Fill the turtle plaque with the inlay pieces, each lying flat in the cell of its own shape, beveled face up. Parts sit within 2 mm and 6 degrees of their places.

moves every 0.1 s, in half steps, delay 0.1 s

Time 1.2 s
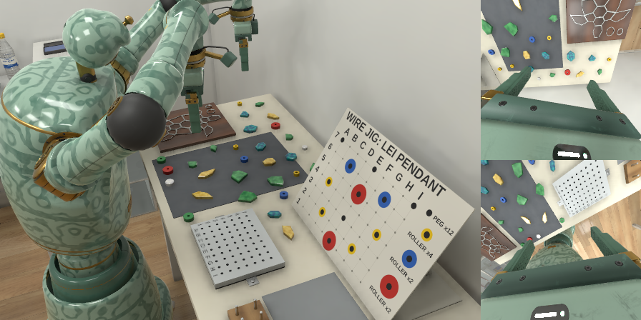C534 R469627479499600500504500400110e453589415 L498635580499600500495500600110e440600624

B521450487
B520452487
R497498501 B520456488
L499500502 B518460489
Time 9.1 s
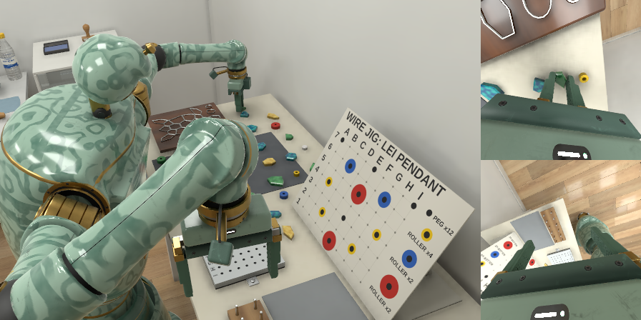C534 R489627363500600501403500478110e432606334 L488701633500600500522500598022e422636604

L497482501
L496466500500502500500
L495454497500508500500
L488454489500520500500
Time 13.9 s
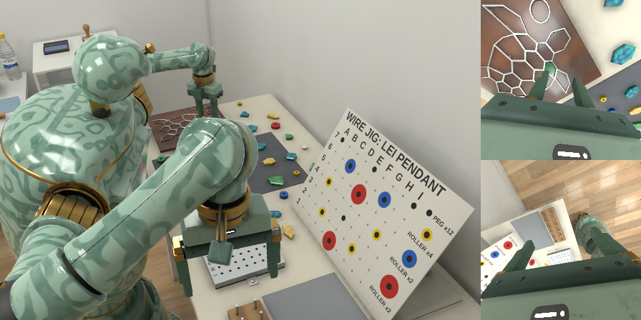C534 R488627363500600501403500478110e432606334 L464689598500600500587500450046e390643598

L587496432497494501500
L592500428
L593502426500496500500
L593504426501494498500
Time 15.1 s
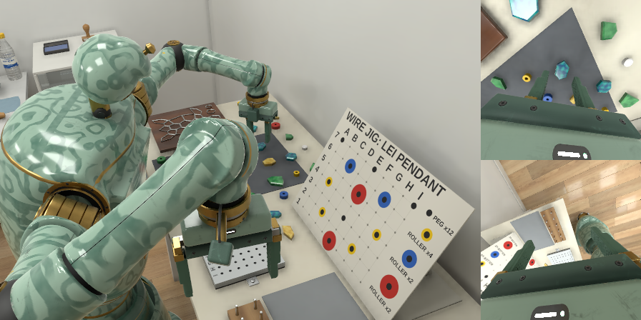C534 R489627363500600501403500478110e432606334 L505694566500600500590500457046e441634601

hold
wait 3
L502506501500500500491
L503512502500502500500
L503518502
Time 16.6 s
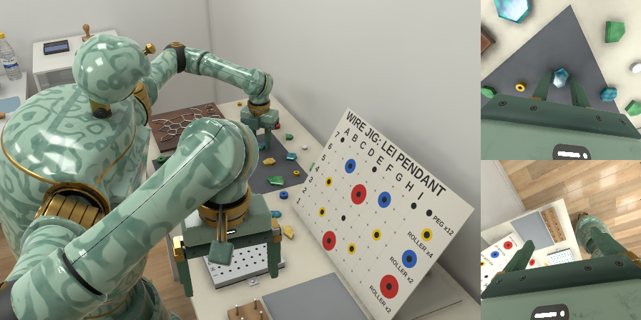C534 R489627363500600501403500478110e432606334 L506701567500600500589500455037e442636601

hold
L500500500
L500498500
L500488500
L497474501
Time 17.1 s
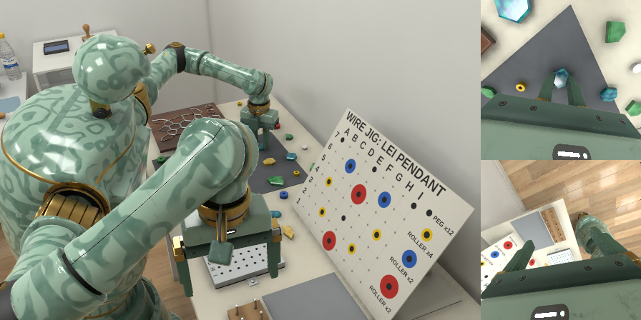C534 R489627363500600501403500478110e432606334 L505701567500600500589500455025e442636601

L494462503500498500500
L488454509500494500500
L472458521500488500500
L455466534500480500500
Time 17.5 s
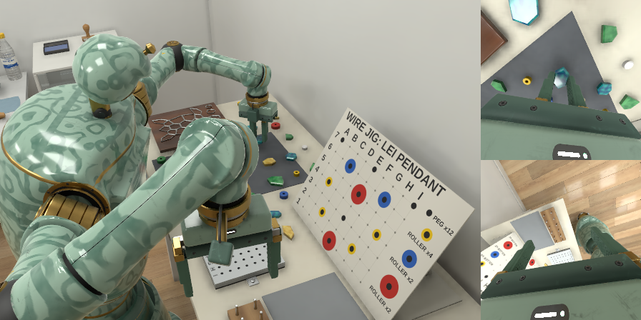C534 R489627363500600501403500478110e432606334 L504693568500600500590500457025e440634601

L435480550500472500500
L422494561499466502500
L414500566499464502500
L410500569499462502500e392522496
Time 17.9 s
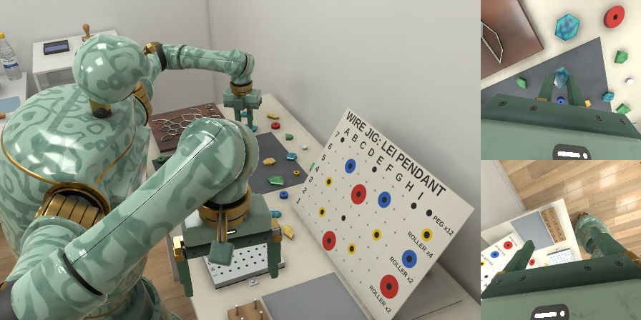C534 R489627363500600501403500478110e432606334 L491689578501600500597499476025e423636604

L409500570499460502500e395524486
L409502570501460503500e399522479
L409504570502462501500
L413504568502462501500
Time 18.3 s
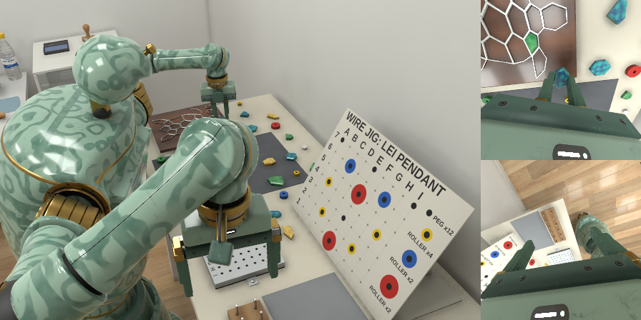C534 R489627363500600501403500478110e432606334 L471689593501600499600499505025e399641601

L422506559499466502500
L437510550499472502500e448510475
L457512535502482501500e467516481
L475512520502490501500
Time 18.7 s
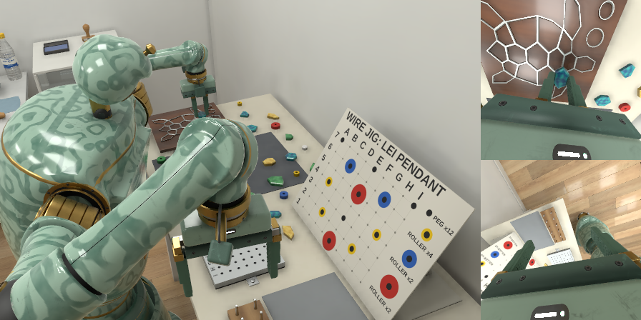C534 R489627363500600501403500478110e432606334 L454690606501600499596500530025e383643595

L488508509
L495506504500498500500
hold
L500500500
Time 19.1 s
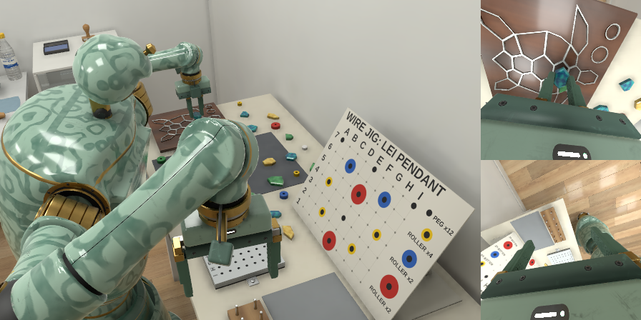C534 R489627363500600501403500478110e432606334 L451692609500600500594500534025e380644593

hold
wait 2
L500504500
L498508499500498500500
L498512499
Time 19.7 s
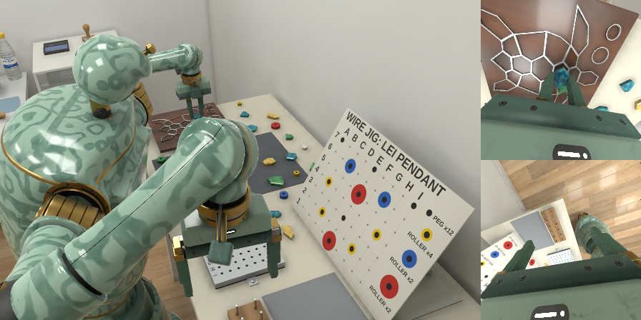C534 R489627363500600501403500478110e432606334 L451693609500600500594500534025e380644593

L500514500
L500514500
L500512500
L498508499
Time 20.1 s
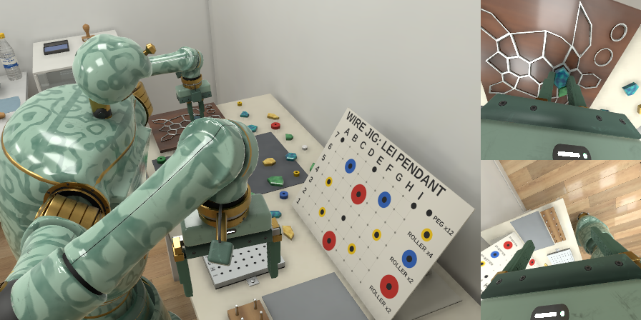C534 R489627363500600501403500478110e432606334 L451696608500600500594500535025e380645593

L498506499
L500502500
hold
hold
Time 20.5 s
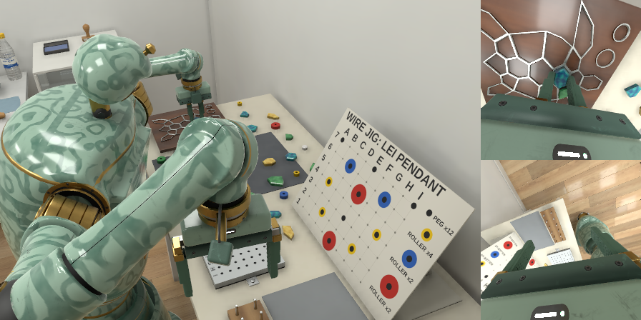C534 R489627363500600501403500478110e432606334 L451698609500600500594500535025e380646593

hold
L500500500500500500510
L500500500500500500506
hold
hold
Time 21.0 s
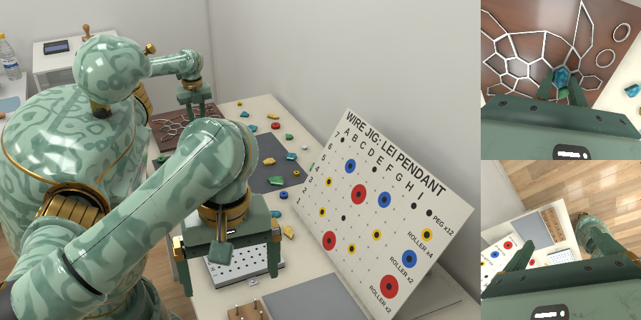C534 R489627363500600501403500478110e432606334 L451698609500600500594500535031e380646593

L498494499
L498486499
L501478498e503498502
L506470497
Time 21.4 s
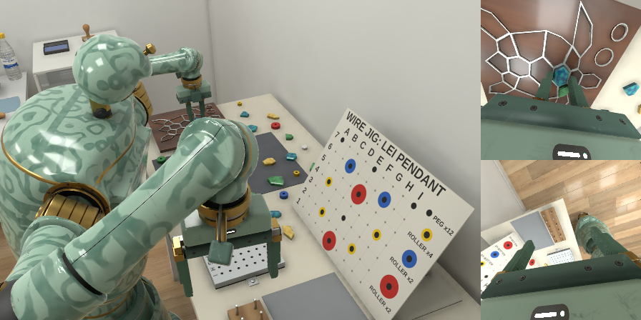C534 R489627363500600501403500478110e432606334 L451696608500600500594500535031e380645593

L523466488500500500507
L543470476
L565482466
L585492456e580484534
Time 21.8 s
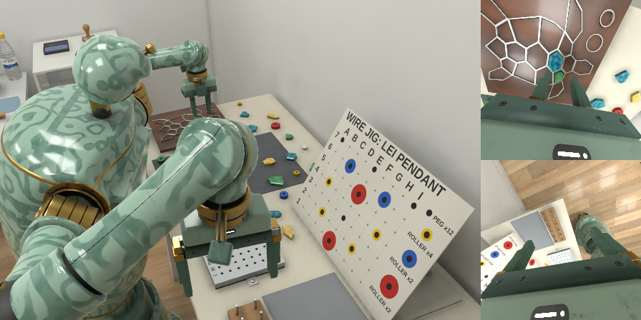C534 R488627363500600501403500478110e432606334 L458689605500600500594500535038e385641596

L598498450e599490533
L602498445e609486527
L606498443e613486520
L605498445
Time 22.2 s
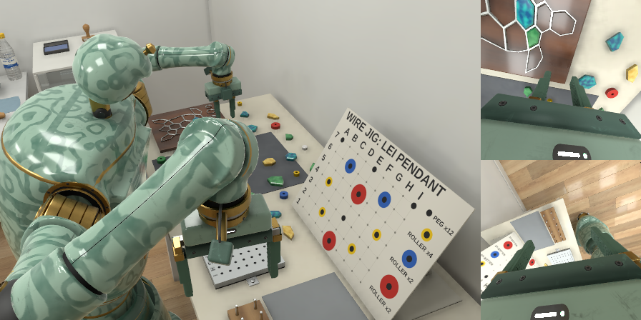C534 R489627363500600501403500478110e432606334 L480689594499600500594501535038e406638603

L607498446
L607498446499500497500
L606498443
L608498444
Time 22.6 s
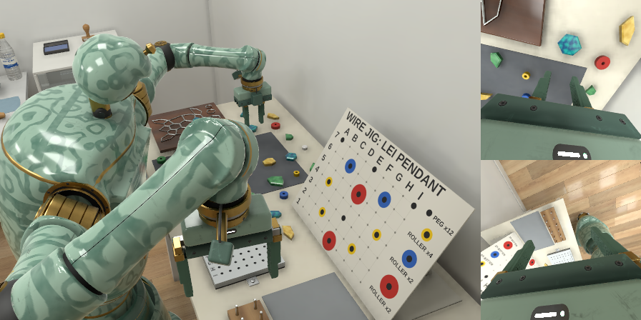C534 R489627363500600501403500478110e432606334 L501689583499600500594501535038e431635603

L607500446
L607504446e605490454
L598508450
L584512458499500497500
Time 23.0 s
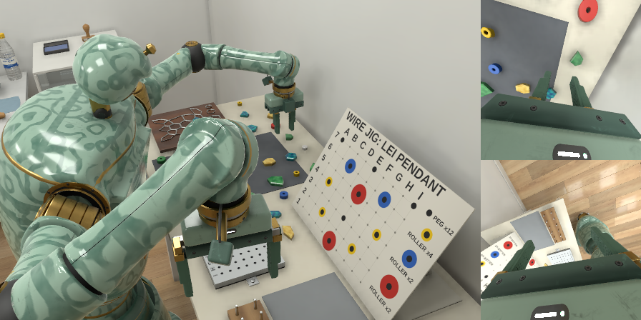C534 R489627363500600501403500478110e432606334 L527690569499600500594501535038e456633595

L563516469
L542518483
L523514492
L508510498
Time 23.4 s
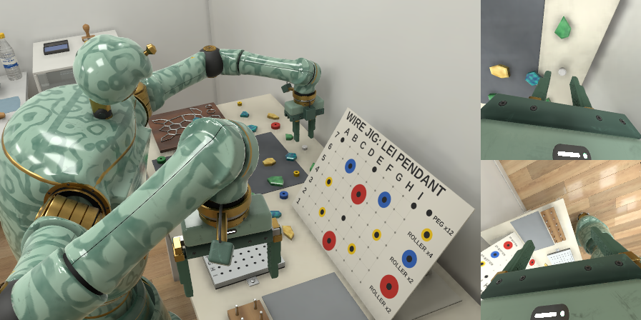C534 R489627363500600501403500478110e432606334 L539694563499600500594501535038e470634585

L502506501
hold
hold
hold
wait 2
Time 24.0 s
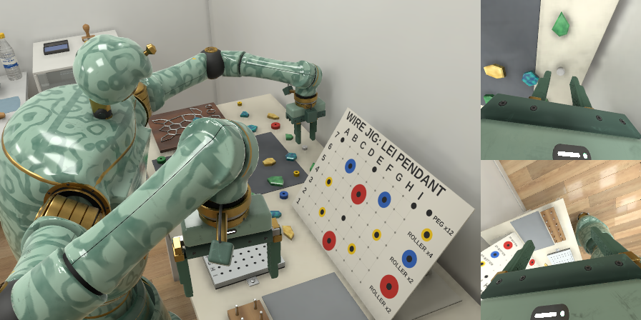C534 R489627363500600501403500478110e432606334 L540695563500600500594500535038e471635585

L497504501500500500491
L499512502
L499518502
L499520502
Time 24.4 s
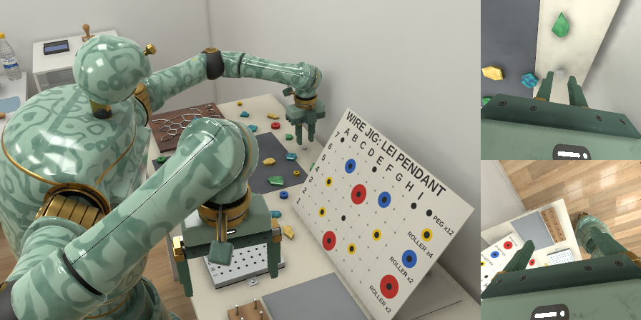C534 R489627363500600501403500478110e432606334 L540696563500600500594500535029e471636585

L498518499
L498514499
L500510500
L500506500
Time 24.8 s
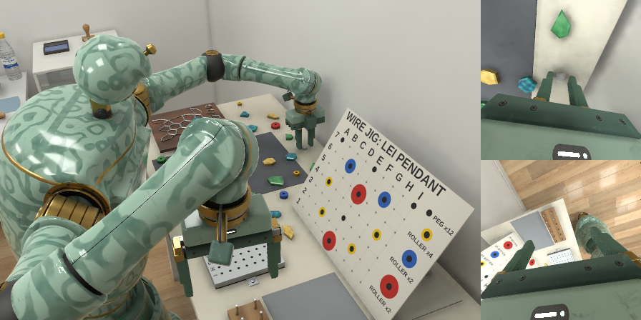C534 R489627363500600501403500478110e432606334 L540701563500600500594500535029e471637585

hold
L498500499500500500480
hold
hold
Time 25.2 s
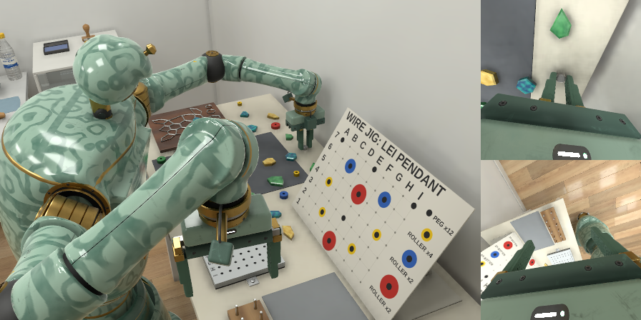C534 R489627363500600501403500478110e432606334 L540701563500600500594500535017e471638585

hold
L500496500
L499486502
L497474501
L493460505
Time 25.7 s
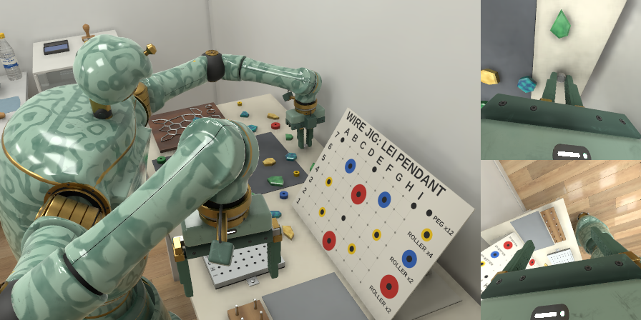C534 R489627363500600501403500478110e432606334 L540700564500600500594500535017e471637585

L486452513
L470456529
L449466545
L429480563
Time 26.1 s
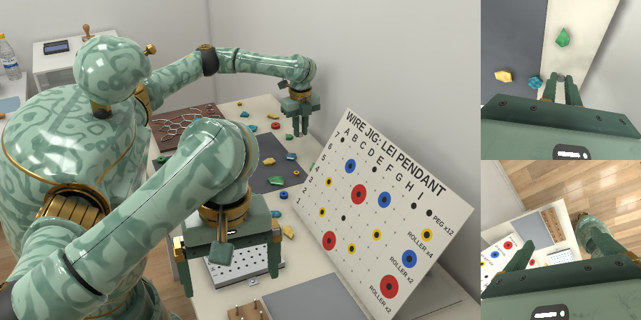C534 R489627363500600501403500478110e432606334 L535690568501600500594499535017e467634588

L414494578
L405500586
L401500589
L401500589
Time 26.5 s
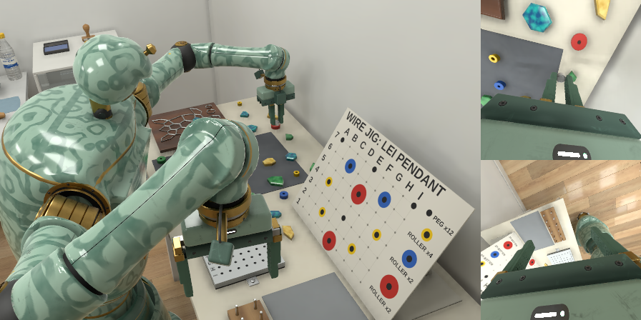C534 R489627363500600501403500478110e432606334 L516689585501600500594499535017e448634599

L401500589
L400500591
L402500592502500501500
L403500590e409510501
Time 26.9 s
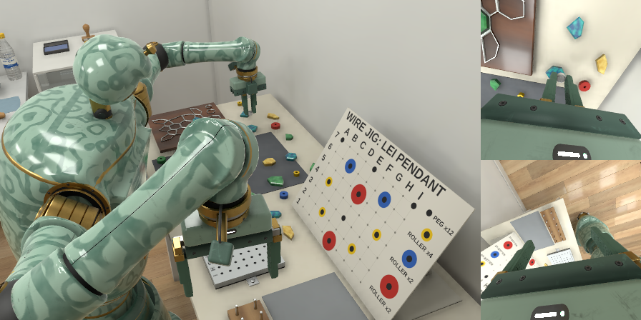C534 R489627363500600501403500478110e432606334 L495689604501600499594500535017e425636604

L404500588e418514495
L404504588e427512491
L404506588e435514488
L417508577
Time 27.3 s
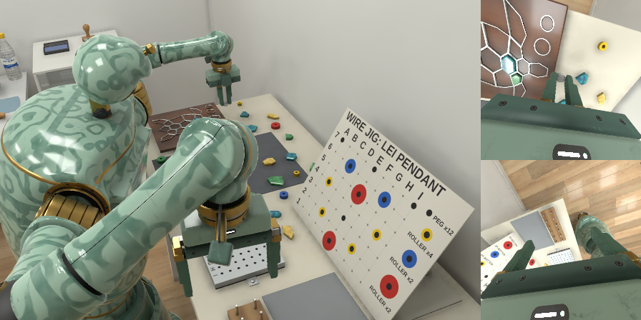C534 R489627363500600501403500478110e432606334 L473689623500600499594500535017e406638603

L433510561502500501500
L453510542
L474510526
L488508514
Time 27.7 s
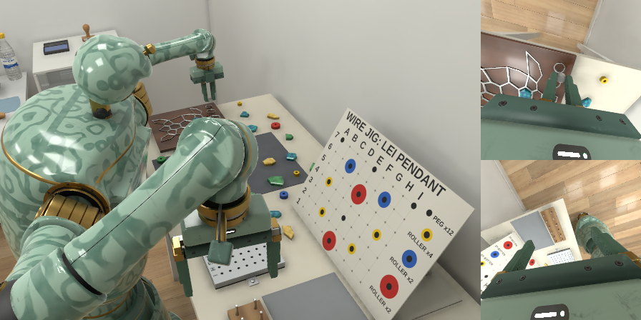C534 R489627363500600501403500478110e432606334 L460691635500600500594500535017e397640601

L495504504
L500502500
hold
hold
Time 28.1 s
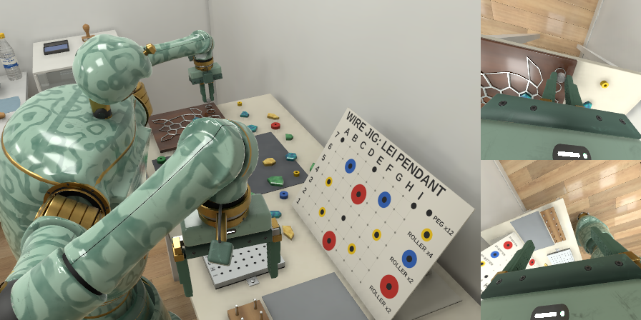C534 R489627363500600501403500478110e432606334 L459693636500600500594500535017e396640600

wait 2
L498504499
L498510499
L498514499
L499514497
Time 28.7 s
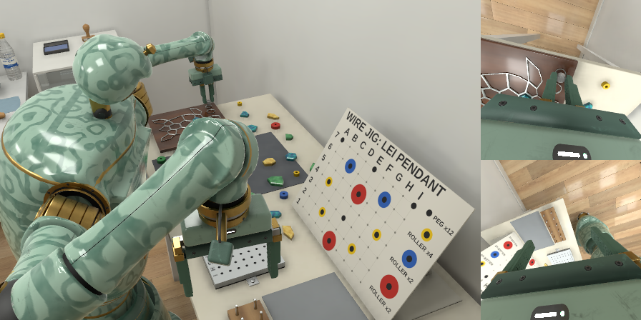C534 R489627363500600501403500478110e432606334 L459694636500600500594500535017e396640600

L498512499
L500512500
L500510500
L500506500
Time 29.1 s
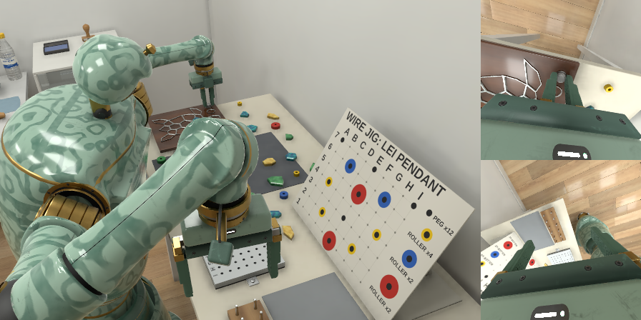C534 R489627363500600501403500478110e432606334 L459697636500600500594500535017e396641600

hold
hold
hold
L500500500500500500510
L500500500500500500506
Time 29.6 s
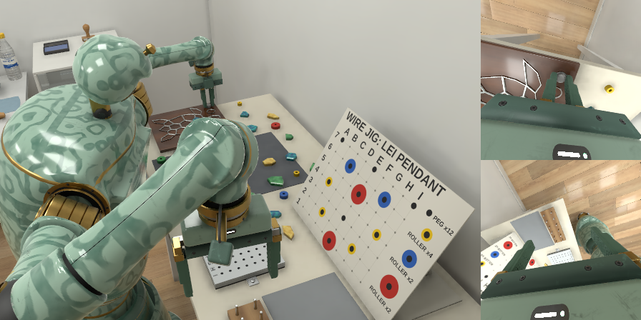C534 R489627363500600501403500478110e432606334 L459698636500600500594500535017e396641600

hold
hold
L498494499e498508499
L498486499
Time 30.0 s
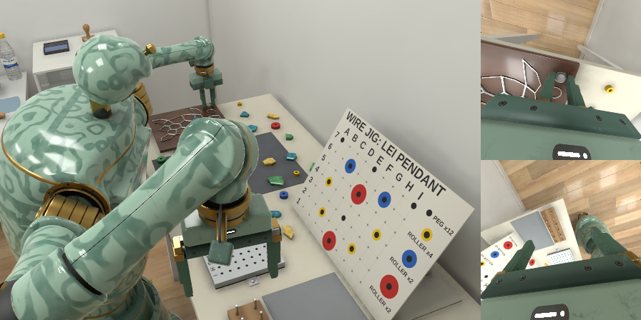C534 R489627363500600501403500478110e432606334 L459698636500600500594500535023e396641600

L499476497
L503468490
L508466474500500500528
L513472452500498500500
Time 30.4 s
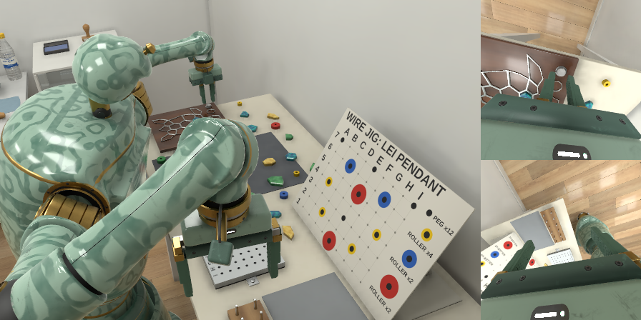C534 R489627363500600501403500478110e432606334 L460692634500600500594500535023e396641600

L523480428
L530492402500498500500e500494500
L534498388498496499500e508496502
L537500383e518490505
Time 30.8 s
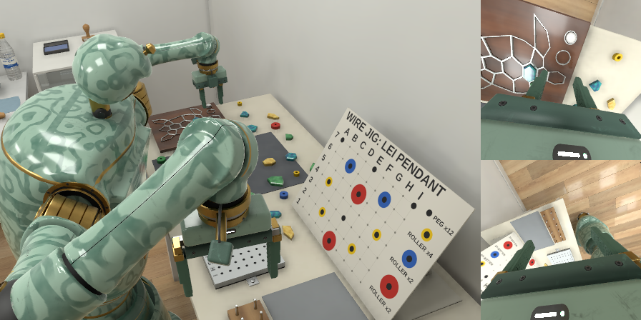C534 R489627363500600501403500478110e432606334 L465689617500600501593499537051e395638600

L539500379497498501500e531488511
L537500378497496501500e549490512
L537500378497496501500e559490513
L537500378e571494513
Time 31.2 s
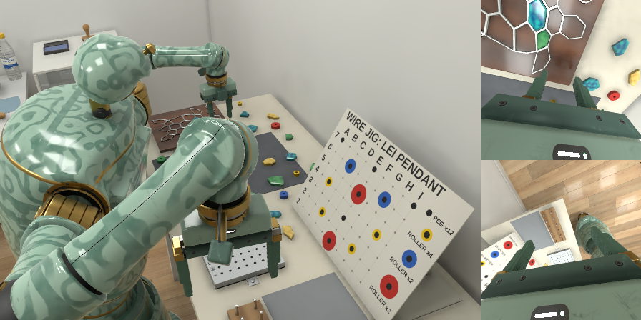C534 R489627363500600501403500478110e432606334 L474689591500600501592500540051e401636602

L539498379497498501500e584496511
L538500381497496501500
L538500381498496499500
L536498380498496499500
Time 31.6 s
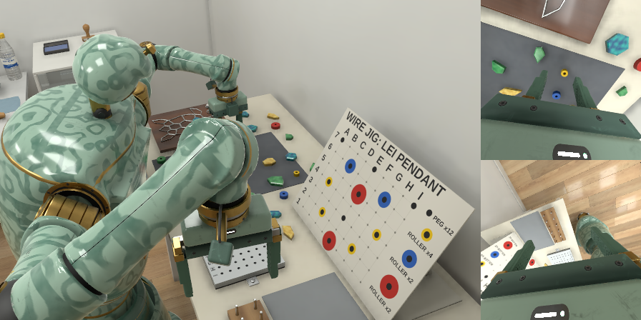C534 R489627363500600501403500478110e432606334 L483689565500600501591500542051e420635604

L536498380
L539500379497498501500e628498465
L540500380497496501500
L540498380498496499500
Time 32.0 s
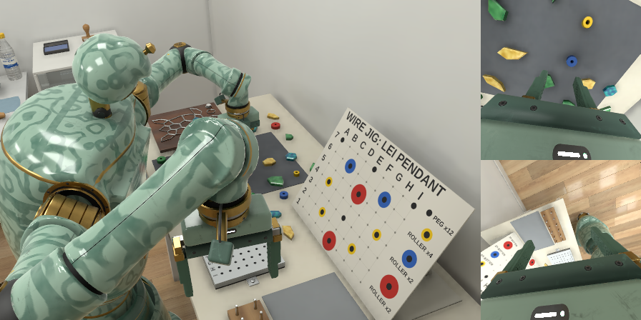C534 R489627363500600501403500478110e432606334 L491689542500600501590500543051e447635599

L539500379498496499500
L539498379
L539500379498498499500
L539504382498496499500
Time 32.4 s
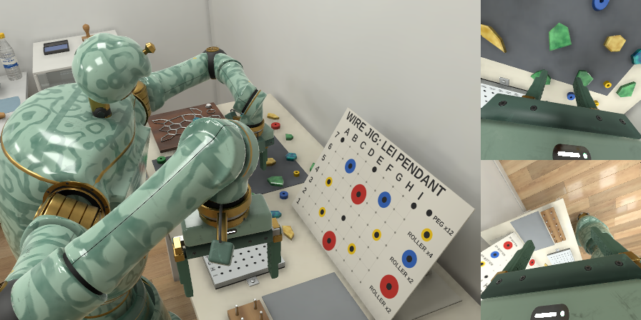C534 R489627363500600501403500478110e432606334 L501689513500600501589500546051e473634583

L537508390498496499500
L531514405
L523518428498498499500
L515518453
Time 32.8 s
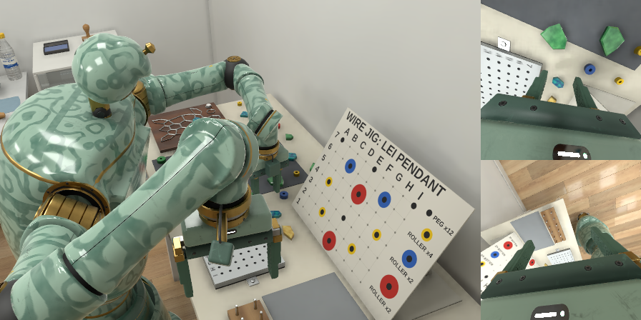C534 R489627363500600501403500478110e432606334 L507691493499600501588500548051e489634562

L509514475
L505510491
L501506498
hold
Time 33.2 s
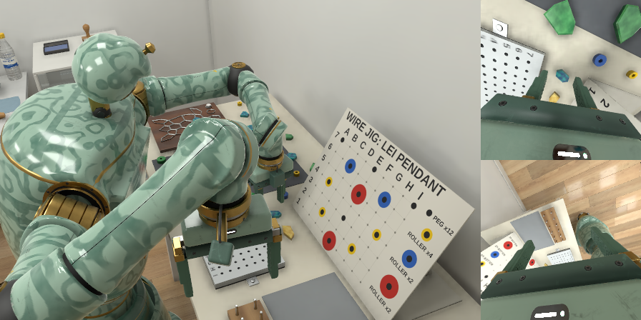C534 R489627363500600501403500478110e432606334 L510695486499600501587500549051e492636556

L500500500
hold
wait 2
L503506499498498499491
L507512499
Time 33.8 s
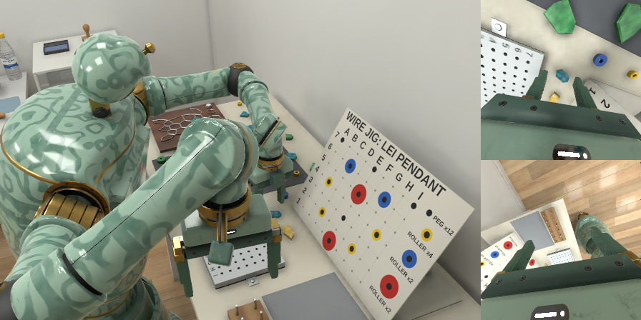C534 R489627363500600501403500478110e432606334 L510695486500600500587500549051e491637556

L509516500500498500500
L506518501
L502518501500498500500
L500516500
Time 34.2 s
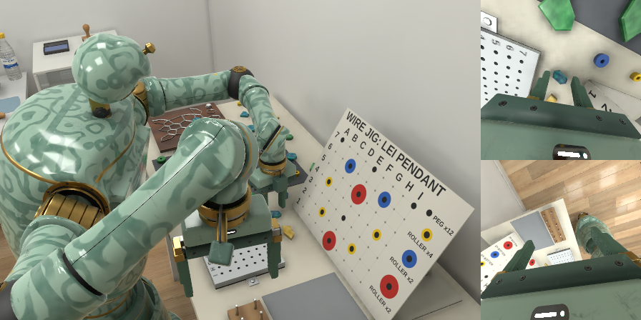C534 R489627363500600501403500478110e432606334 L511699486500600500587500550042e491639555

L500510500
L498506499
hold
L498500499500500500479
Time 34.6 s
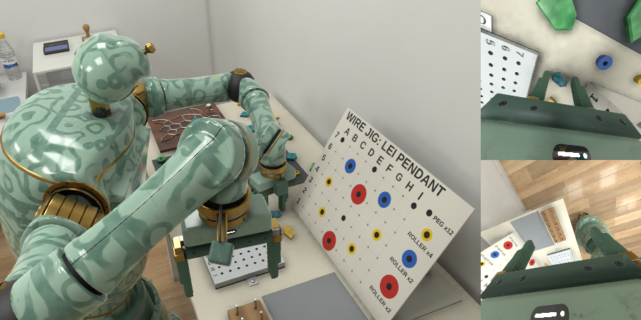C534 R489627363500600501403500478110e432606334 L511701486500600500586500550042e491641555

L500500500
hold
hold
L499498502
L499488502
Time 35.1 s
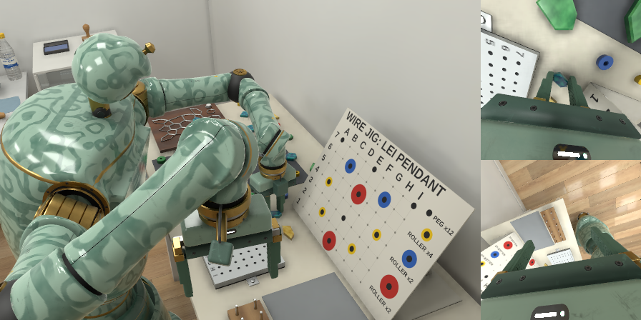C534 R489627363500600501403500478110e432606334 L511701486500600500586500550029e491641555

L499474502
L496460507501502498500
L491452516501504498500
L483456538500510500500
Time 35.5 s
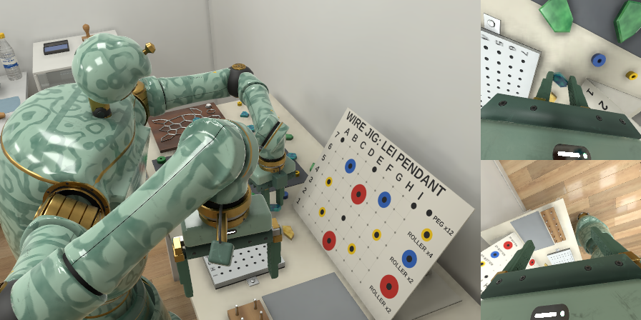C534 R489627363500600501403500478110e432606334 L511695487501600500587499550029e491638556

L474466561500516500500
L464480588502522501500
L454492605502528501500
L450500616502530501500
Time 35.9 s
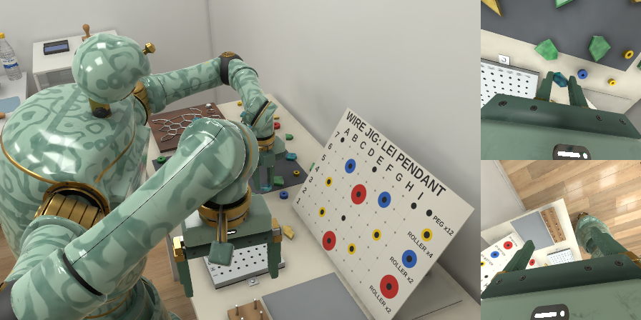C534 R489627363500600501403500478110e432606334 L506689499501600500592499540029e485633569

L450502621502530501500
L450500621502532501500
L447500622502532501500
L447500622502532501500
